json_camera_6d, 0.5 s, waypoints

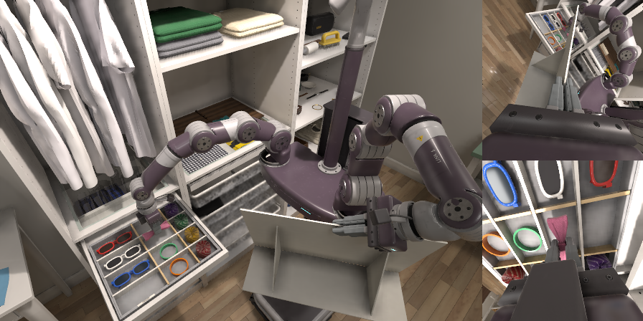R -335 271 1104, 5 77 63, -63 -47 62, 16. L 214 145 602, -61 26 75, 16 -88 44, 7. Base. Camera 959, -4 -78 -63
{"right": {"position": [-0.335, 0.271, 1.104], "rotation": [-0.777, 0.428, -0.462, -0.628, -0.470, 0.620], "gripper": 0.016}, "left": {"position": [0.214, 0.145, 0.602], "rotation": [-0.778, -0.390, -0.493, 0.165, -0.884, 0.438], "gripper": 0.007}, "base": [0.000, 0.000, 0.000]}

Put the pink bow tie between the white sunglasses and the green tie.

{"right": {"position": [-0.334, 0.307, 1.131], "rotation": [-0.777, 0.428, -0.462, -0.628, -0.475, 0.616], "gripper": 0.012}, "left": {"position": [0.214, 0.144, 0.601], "rotation": [-0.777, -0.389, -0.495, 0.165, -0.885, 0.436], "gripper": 0.000}, "base": [0.000, 0.000, 0.000]}
